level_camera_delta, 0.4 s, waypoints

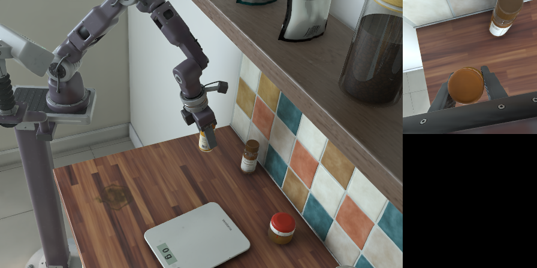R 90 867 997, 30 94 15, 44 0 -90, 41. Camera 952, 5 65 76, 100 -8 0

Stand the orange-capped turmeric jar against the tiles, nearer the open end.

R574514553500500499495
